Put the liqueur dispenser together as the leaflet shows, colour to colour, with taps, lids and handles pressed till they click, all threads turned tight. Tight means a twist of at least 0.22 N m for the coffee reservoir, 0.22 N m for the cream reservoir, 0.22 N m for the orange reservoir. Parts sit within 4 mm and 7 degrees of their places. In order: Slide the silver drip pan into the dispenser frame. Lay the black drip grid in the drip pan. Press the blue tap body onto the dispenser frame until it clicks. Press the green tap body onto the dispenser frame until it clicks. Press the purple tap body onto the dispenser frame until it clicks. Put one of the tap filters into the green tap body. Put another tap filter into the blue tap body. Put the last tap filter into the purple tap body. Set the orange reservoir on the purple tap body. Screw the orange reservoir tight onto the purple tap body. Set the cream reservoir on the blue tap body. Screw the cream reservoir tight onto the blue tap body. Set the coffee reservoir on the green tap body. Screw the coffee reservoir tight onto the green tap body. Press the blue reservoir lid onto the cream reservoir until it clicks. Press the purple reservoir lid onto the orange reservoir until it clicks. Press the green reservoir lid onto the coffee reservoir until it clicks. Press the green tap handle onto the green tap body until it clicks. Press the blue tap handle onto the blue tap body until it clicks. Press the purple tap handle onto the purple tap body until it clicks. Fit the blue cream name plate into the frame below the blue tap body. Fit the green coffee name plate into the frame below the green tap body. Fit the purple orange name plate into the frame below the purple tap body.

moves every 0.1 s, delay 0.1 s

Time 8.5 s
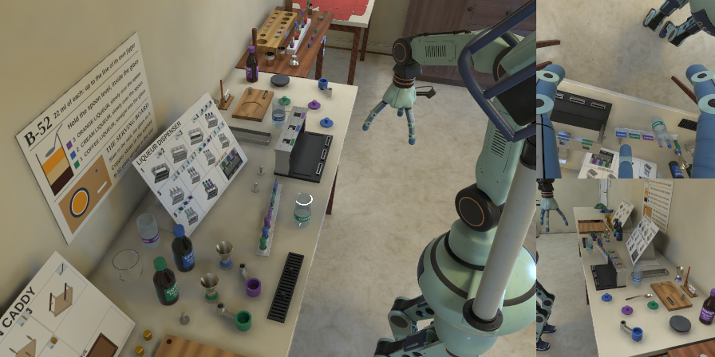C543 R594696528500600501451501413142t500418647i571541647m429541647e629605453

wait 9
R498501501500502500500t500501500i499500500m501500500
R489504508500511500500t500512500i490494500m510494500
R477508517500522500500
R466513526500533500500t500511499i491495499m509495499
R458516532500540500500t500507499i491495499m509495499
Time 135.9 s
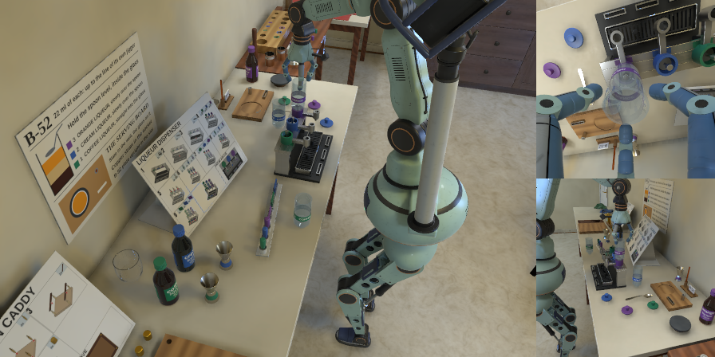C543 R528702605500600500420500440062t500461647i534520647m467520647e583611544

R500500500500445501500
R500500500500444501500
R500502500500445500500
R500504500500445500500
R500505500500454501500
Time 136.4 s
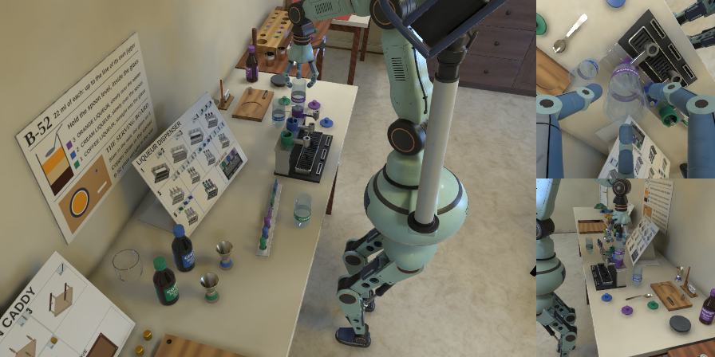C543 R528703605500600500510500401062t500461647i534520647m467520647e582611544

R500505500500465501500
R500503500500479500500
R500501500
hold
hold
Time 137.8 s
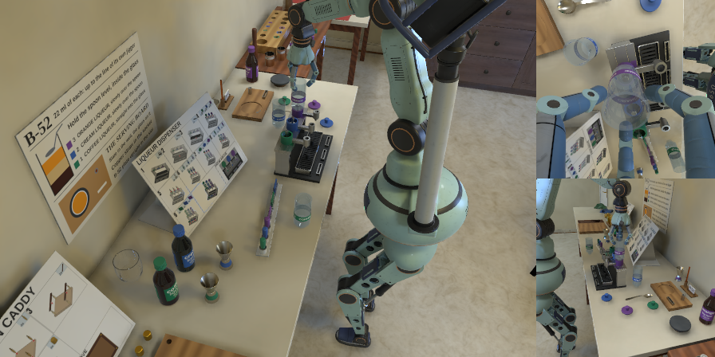C543 R528705605500600500551500414051t500467647i529517647m471517647e582611545

R500500500500514500500
R500500500500528500500
R500500500500541500500
R500500500500551500500m510493496
R500500500500554499500
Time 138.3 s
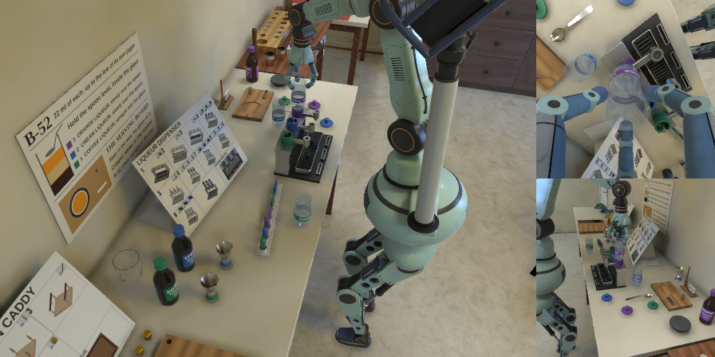C543 R528705605500600500506500400049t500468647i529516647m472517646e582611545

R500500500500556499500
R500500500500555500500
R500500500500555500500
R500500500500556499500
R500500500500557499500
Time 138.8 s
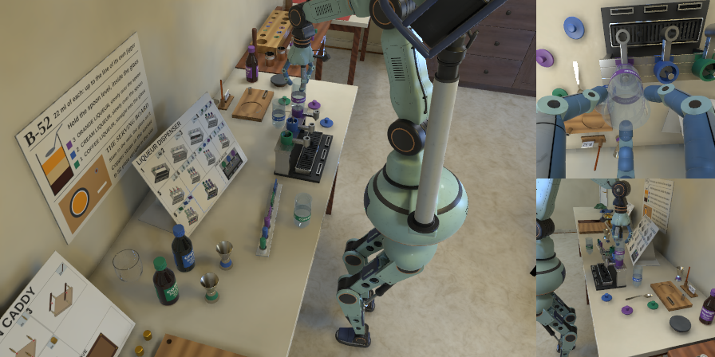C543 R528705605500600500417500444049t500468647i529516647m472516646e582611545

R500500500500556500500
R500500500500555500500
R500500500500556500500
R500500500500555499500
R500500500500555499500
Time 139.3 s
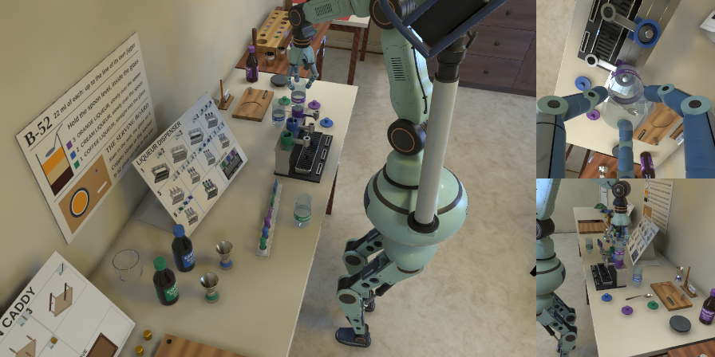C543 R528705605500600500410500544049t500468647i529516647m473516646e582611545

R500500500500556500500
R500500500500556500500
R500500500500556500500
R500500500500556500500
R500500500500555500500
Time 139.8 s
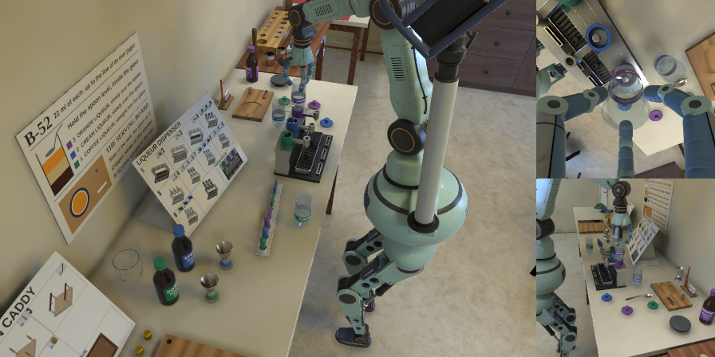C543 R528705605500600500492500600049t500468647i529516646m472516646e582611545

R500500501500556499500
R500500501500556499500
R500500500500556500500
R500500500500557500500
R500500500500556500500
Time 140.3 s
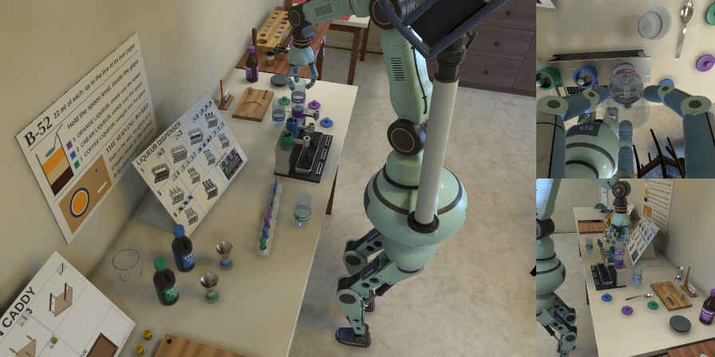C543 R528705605500600500582500557049t500468647i528516646m472516646e582611545

R500500500500556499500i489495496m509493497
R500500500500556499500
R500500500500555500500
R500500500500546500500
R500500500500535500500
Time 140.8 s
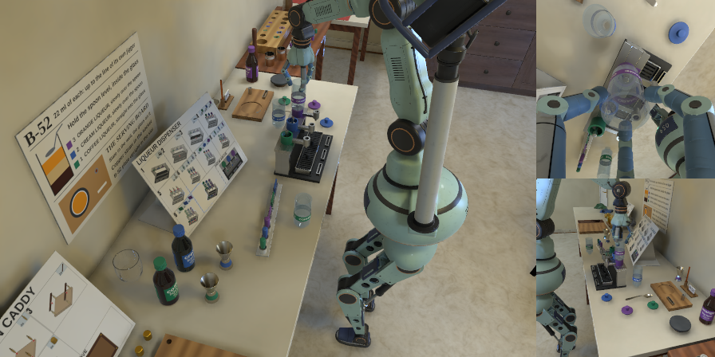C543 R528705605500600500591500460049t500468647i528516646m472516646e582611545

R500500500500520500500
R500500500500507500500
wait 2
R500499500t500505499i495497499m505497499
Rt500499500i500499500m501500500
R500498500500497500500t500498500i502501500m498501500
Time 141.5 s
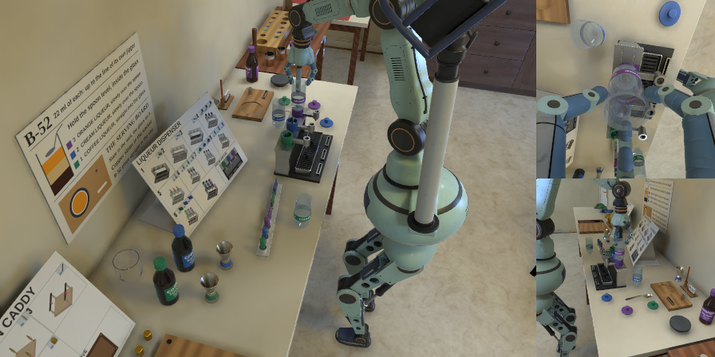C543 R528705605500600500579500438049t500468647i528517646m471516647e582611545

R500496500500493500500t500496500i503502500m496502500
R500496500500486500500t500494500i505503500m495503500
R500497500500477500500
R500497500500464500500t500497500m498502500
R500497500500452500500
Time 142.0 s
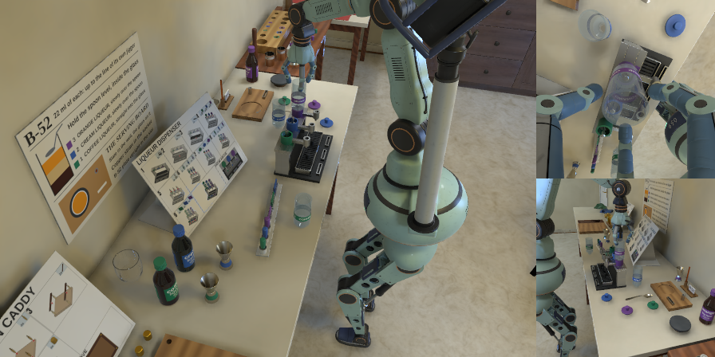C543 R528704605500600500593500463062t500461647i533519647m466519647e582611544

R500499500500448500500
R500500500500446500500
R500500500500446501500
R500500500500447501500
R500500500500445500500
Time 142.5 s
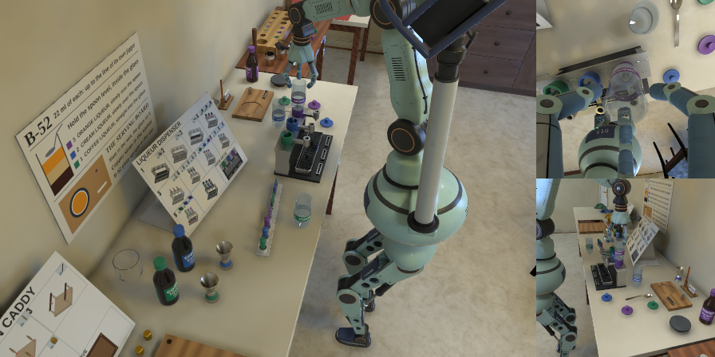C543 R528703605500600500583500556063t500461647i534520647m466520647e582611544

R500500500500446500500
R500500500499446500500
R500500500500446500500
R500502500500446500500
R500504500500447500500
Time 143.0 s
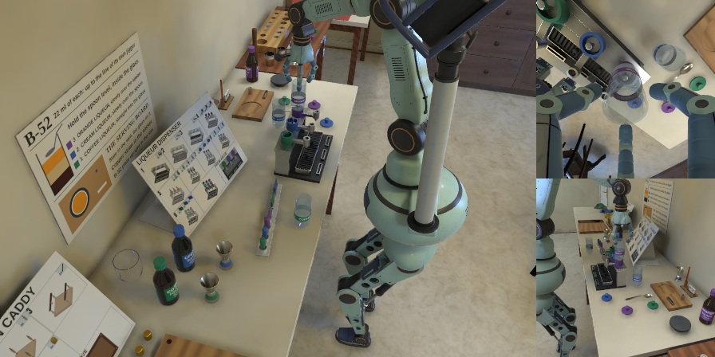C543 R528703605500600500496500600063t500461647i534520647m466520647e582611544

R500505500500455501500
R500505500500466501500
R500503500500481500500
hold
hold
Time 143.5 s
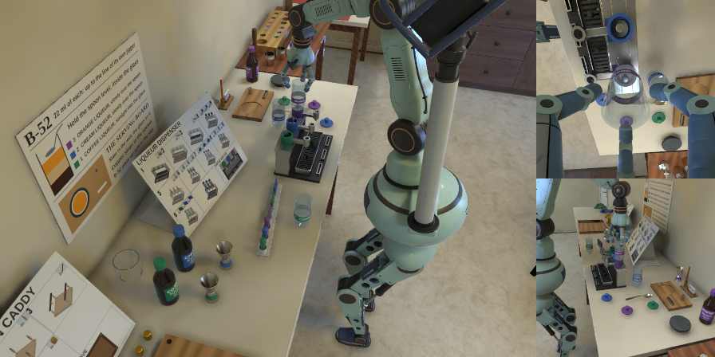C543 R528705605500600500438499579063t500461647i534520647m466520647e582611545

hold
Rt500506500i496497500m505497500
hold
Rt500506500
Rt500506500i496498500m505497500
Rt500501500i496498500m505497500
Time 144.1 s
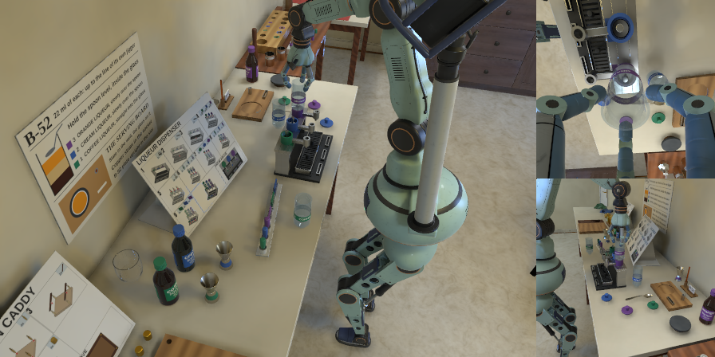C543 R528705605500600500438500579052t500467647i530517647m471517647e582611545

Ri496498500m500500499
Rt500504499i498499500m503498499
Rt500509497i494497498m507495497
Rt500512496i490494496m512493496
Ri489494496m513492496
R500500501500507500500
R500500501500519500500
R500500500500533500500
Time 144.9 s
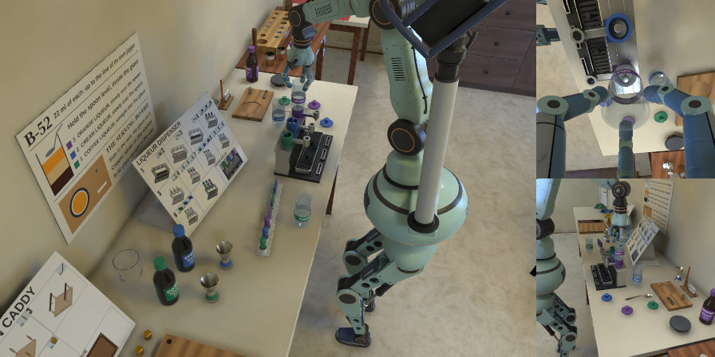C543 R528706605500600500445500583049t500468647i528516646m472516646e582611545

R500500500500544500500
R500500500500550499500
R500500500500552499500
R500500500500552500500
R500500500500552500500
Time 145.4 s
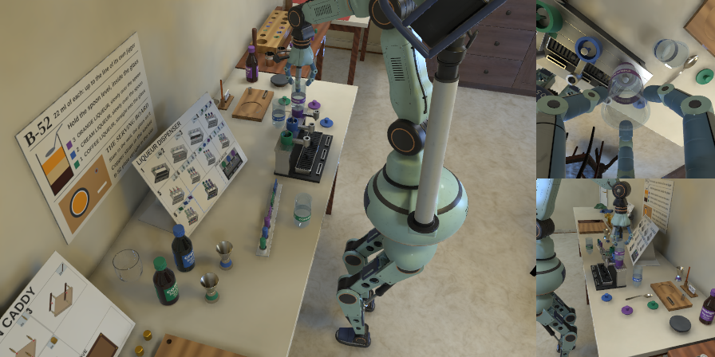C543 R528706605500600500527500596049t500468647i528516646m472516647e582611545

R500500501500553500500
R500500501500553500500
R500500500500548500500
R500500501500540500500i488497496m510491496
R500500501500527500500t500510497i485500496m507487496
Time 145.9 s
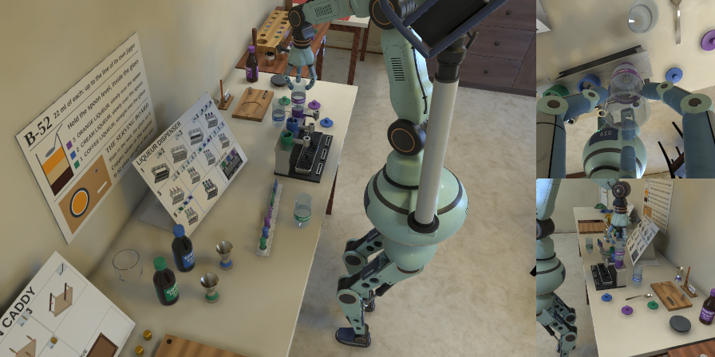C543 R528706605500600500593500536049t500468647i531511646m475520646e582611545

R500500501500512500500i484504496m505484496
Ri485505497m505482496
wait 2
Rt500505499i494500499m504494498
R500500500500502500500t500501500i500499500m501500500
Rt500498500i502500500m498501500
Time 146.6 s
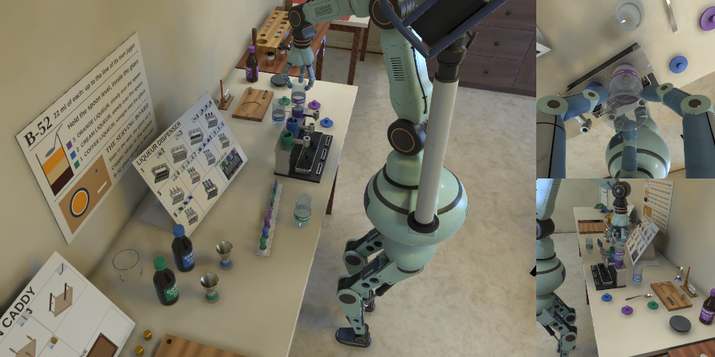C543 R528706605500600500598500522048t500468647i529514646m476522646e582611545

Rt500496500i504502500m496501500
Rt500489500i509507500m489503500
Rt500488500i510509501m486502500
Rt500492500i506507501m489500500
hold
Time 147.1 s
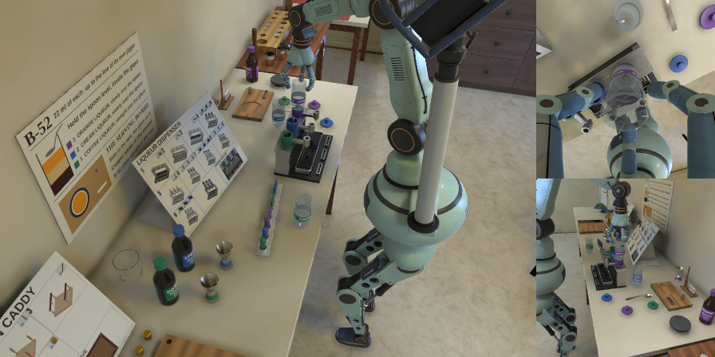C543 R528706605500600500598500520067t500458647i537518646m467525647e582611545

Rm498498500
hold
hold
hold
R500491500t500498500i501501500m499500500
R500482501500499500500
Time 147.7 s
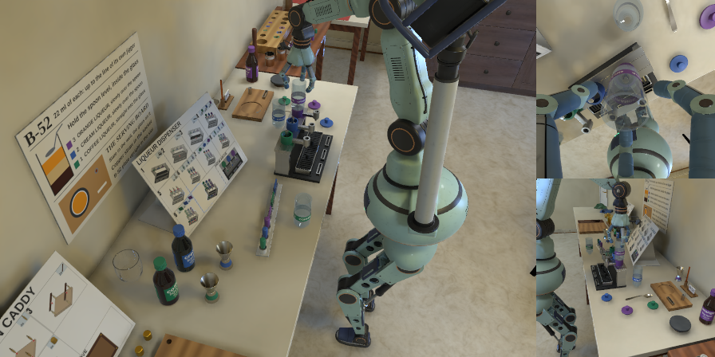C543 R528705605500600500598500520074t500455647i539522647m461523647e582611545

R498477507500493500500
R495478515500486500500
R490484524500478500500
R487492530500471500500
R486504529500469500500
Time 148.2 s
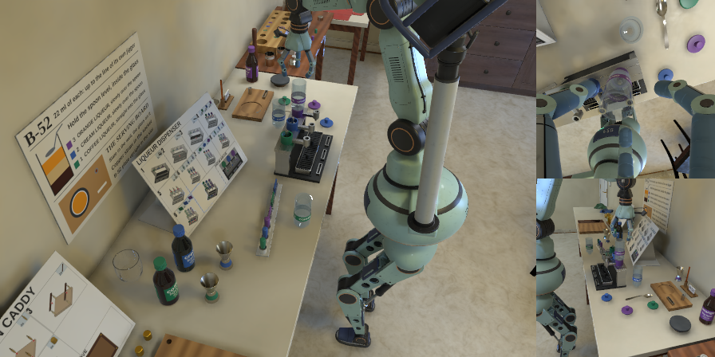C543 R525695613500600500590500544076t500453647i540523647m460523647e581612547

R485515525500470500500
R482528521500470500500
R479538516501470500500
R478546511501471501500
R480548507500474501500
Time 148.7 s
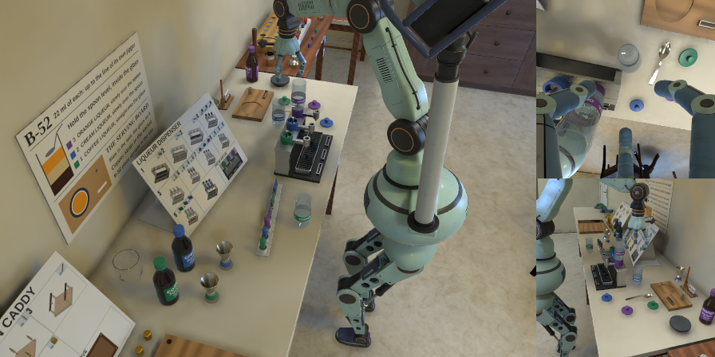C543 R515708625501600500551500586076t500453647i540523647m460523647e570621560

R485540505500481501500
R490530503500487501500
R495516501
R499506499501498500500
R500500499501500500500
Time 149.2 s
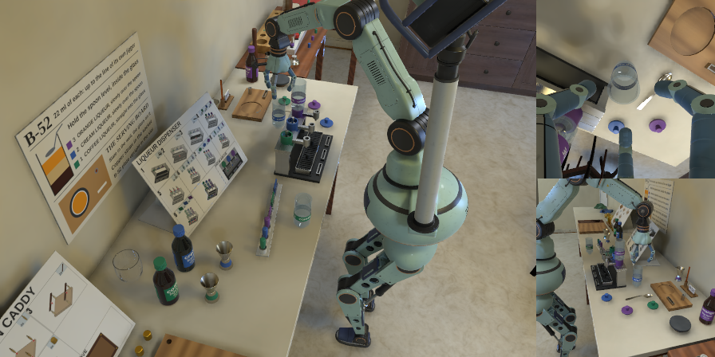C543 R509725627500600500528500596076t500453647i540523647m460523647e563629567

hold
R500501501t500505500i497498500m503498500
R503510500t500504499i495497499m505497499
R505521500t500504500i497498500m503498500
R504528499t500503499i495498499m504498499
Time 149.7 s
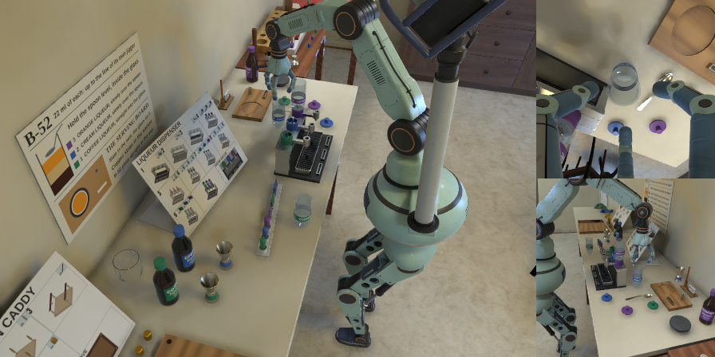C543 R510728627500600500528500596069t500457646i537521647m463521646e563629567

R502528500t500501500i500501500m500500501
R501523500i501501500
R500516500i502501500
R500509499
hold
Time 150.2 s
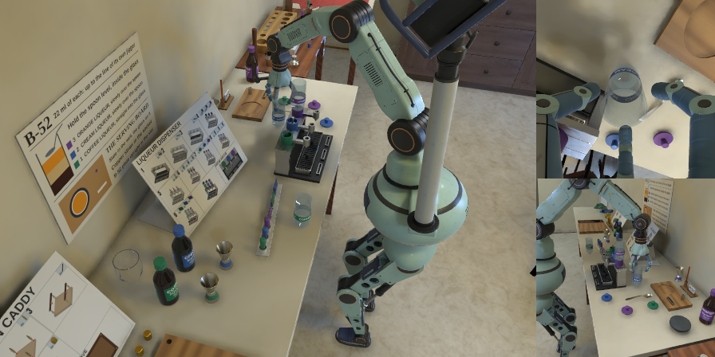C543 R511740627500600500528500596068t500458646i536521646m464521647e560633570

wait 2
Rt500505500i496497500m505497499
hold
Rm505497500
Rt500505500i496498500m504498500
Ri496498500m504498500
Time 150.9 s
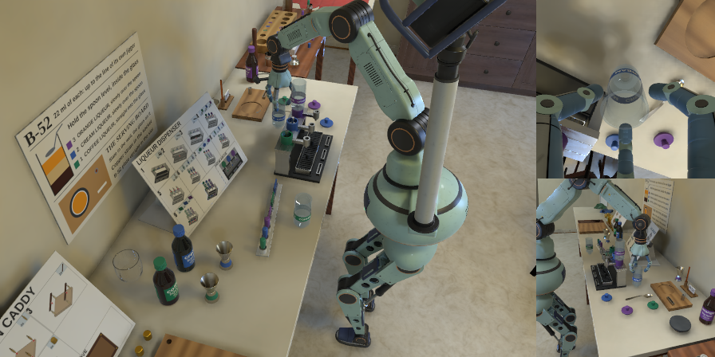C543 R511740627500600500528500596059t500463646i533519646m468518646e560633570

Rt500504500i496498500m504498500
Rt500504500i496498500m504498500
Rt500500501i496498500m500500501
Rt500503499i496498499m504498499
Rt500509497i489494496m512493496
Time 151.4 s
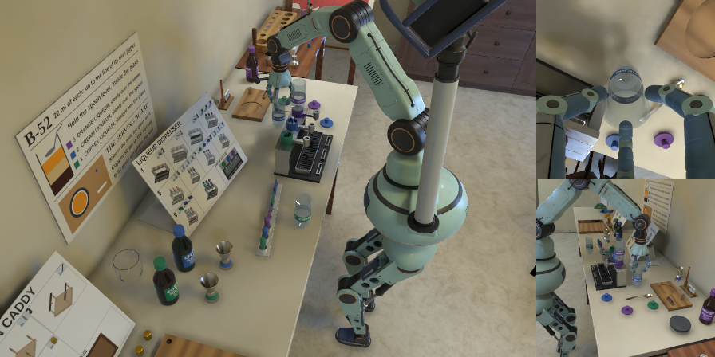C543 R511740627500600500528500596051t500466647i529517647m471517647e560633570

Rt500515495i483490493m519489492
Rt500516494i481489492m520488491
Rt500515495i482489493m519489492
hold
hold
R500490500500499500500
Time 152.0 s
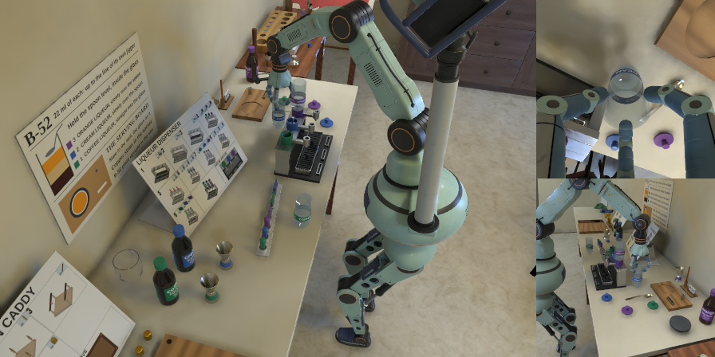C543 R511740627500600500528500596048t500468646i528516646m473516646e560633570

R500479499500497500500
R498467492500489500500
R496459484500478500500
R494458477500468500500
R494461472499461500500
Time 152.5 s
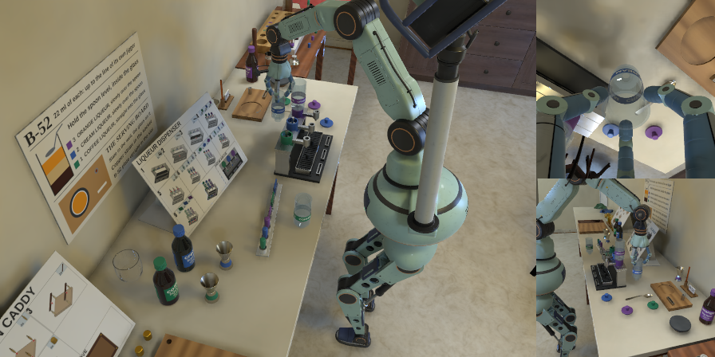C543 R510727623500600500511500599048t500468646i528516646m473516646e563628565

R495466469499459499500
R497467467499458500500
R500470467499459500500
R504471466500459500500
R509473467500459500500
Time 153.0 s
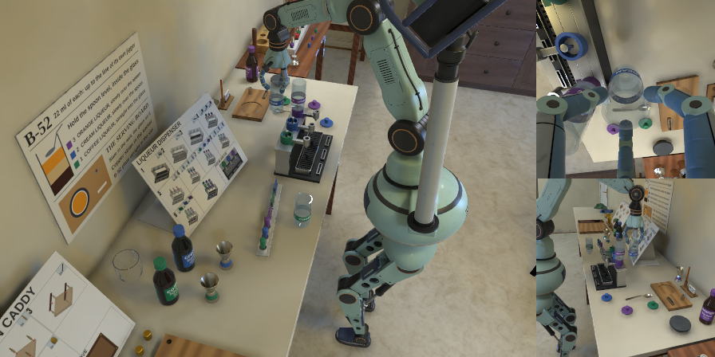C543 R508708606500600500440500580048t500468646i528516646m473516646e570618552

R515475468499458499500
R521479470499459499500
R525484473499462500500
R525491479499468500500
R521498485499476499500
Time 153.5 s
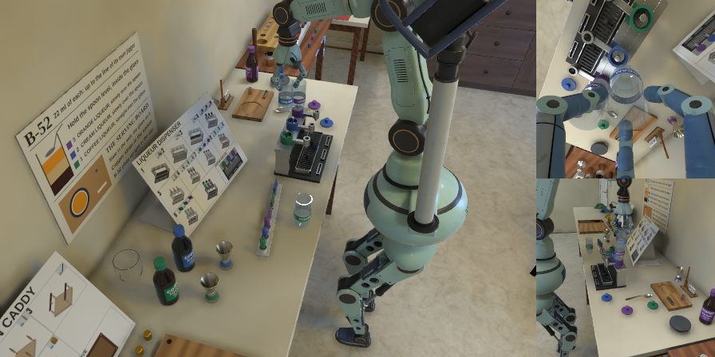C543 R517696590500600501401500516048t500468646i528516646m473516646e583610538

R511501492499487499500
R503500498
hold
hold
R498502500
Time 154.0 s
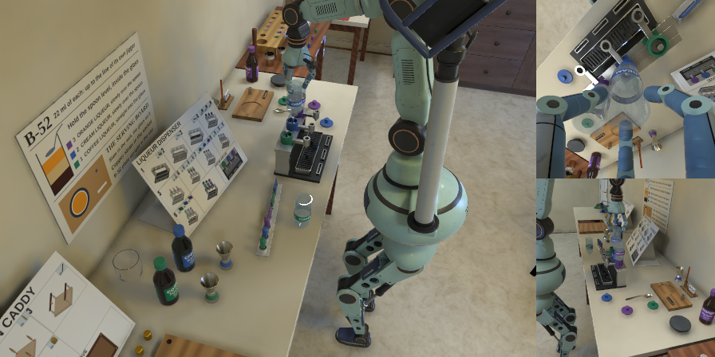C543 R522695585501600500400501493048t500468646i528516646m473516646e588608535

R497504499
R498507500
R499510500
R500510500
R500509500
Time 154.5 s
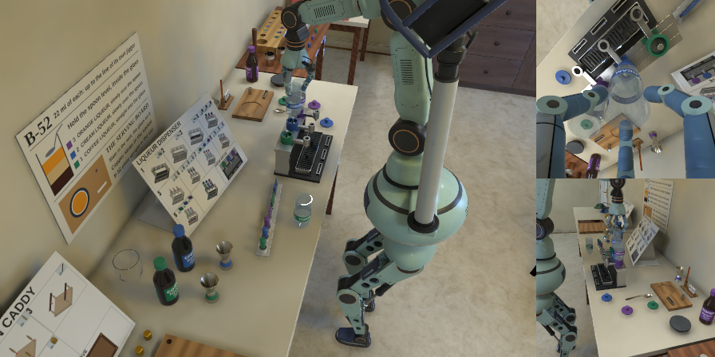C543 R522698585501600500400501493048t500468646i528516646m473516646e587608536

R500508500
R500508500
R500507500
R500506500
hold
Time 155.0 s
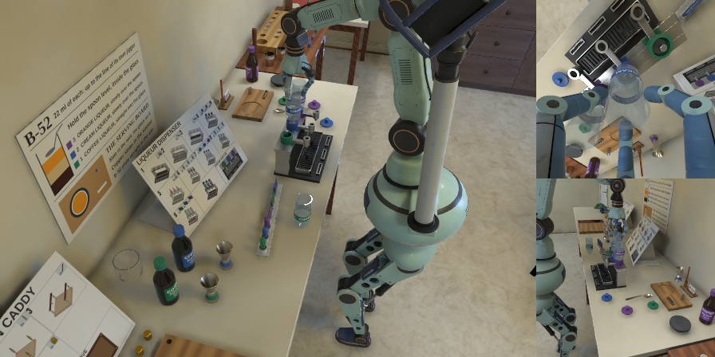C543 R522703585501600500400501493048t500468646i528516646m473516646e586609536

Rm517488493
hold
hold
R500502500500513500500t500513496i484491494m515490494
R500502500500528500500t500511496i485492495m513491495
R500501500500541500500t500510497i487493496m512491496
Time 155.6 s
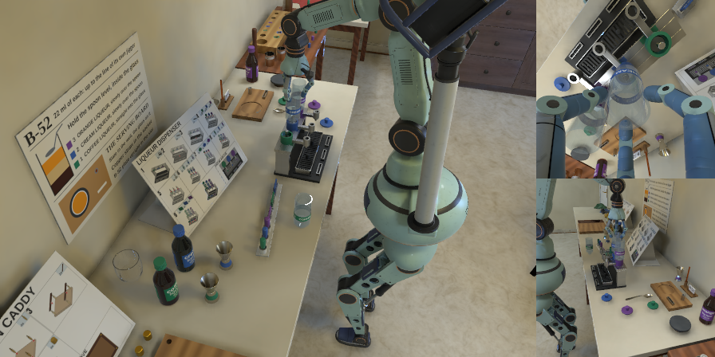C543 R522703585500600500400500507048t500468646i529516646m473516646e586609536

R500502500500549500500m511492496
R500502500500553499500t500510497i488494496m510492496
R500502500500554499500t500509497i489494496
R500502500500554500500
R500502500500555500500i490494497m510493497
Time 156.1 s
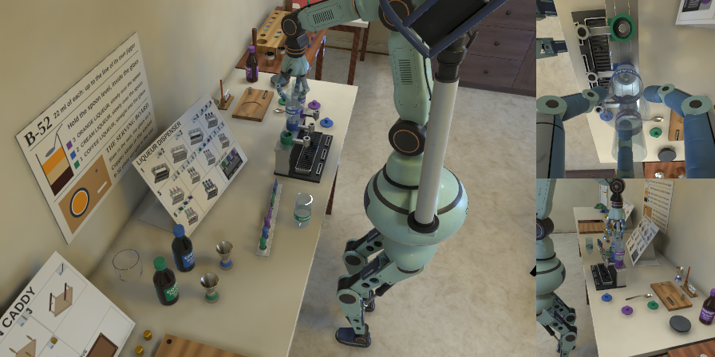C543 R522703585500600500444500583048t500467646i528516646m473515646e586609536

R500501500500555499500
R499501500500555499500t500509498i490495497m509494497
R499502500500555500500
R499502500500555500500
R499502500500554500500
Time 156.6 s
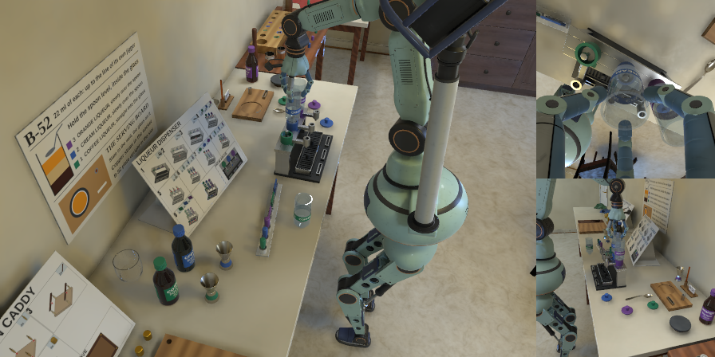C543 R522704585500600500540501592049t500467646i528516646m472515646e586609536

R499502500500554500500
R499501500500555500500
R499502500500555499500i492493497m511493496
R499502500500554499500
R499501501500552500500
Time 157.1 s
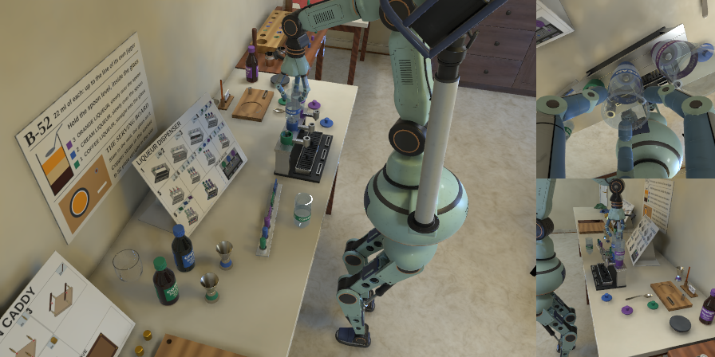C543 R522704585500600500599500515049t500468646i528516646m472516646e586609536

R499502501500545500500
R499502501500536500500
R499501501500520500500
hold
R499502501500502500500
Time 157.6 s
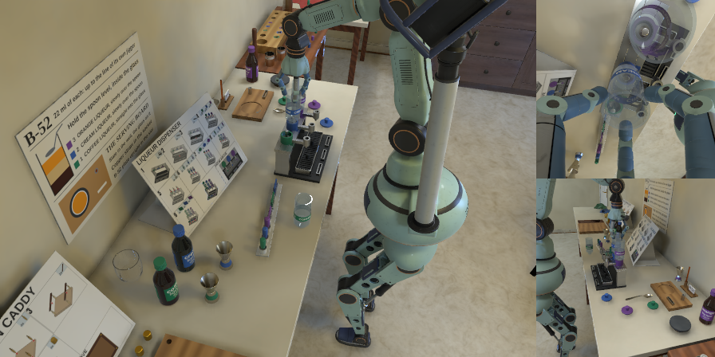C543 R522704585499600500590501456049t500468646i529516646m472516646e586609536

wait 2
Rt500506498i493495498m507494498
R499501501t500502499i497498499m503498499
Rt500499500i501500500m499500500
Rt500497500i503501500m497501500
Rt500495500i504502500m496502500
R500500500
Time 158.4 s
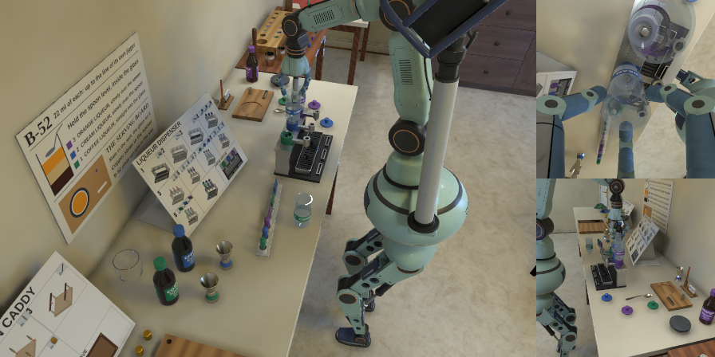C543 R521704585499600500589501455053t500466646i530518646m470518646e586609536

hold
Rt500498500m498501500
hold
R500498500500497499500
R500496500500493499500
R500496501500485500500
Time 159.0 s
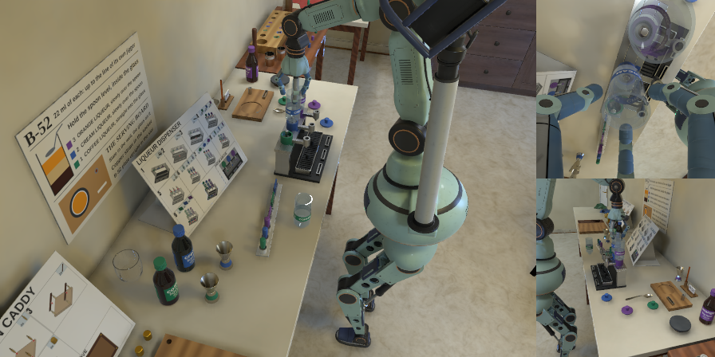C543 R522703585500600500590500456061t500462646i533519646m467519646e586609536

R501496501500476500500i501501501
R501496500500462500500
R500497500500450500500
R499499500500446501500
R500500500500444501500
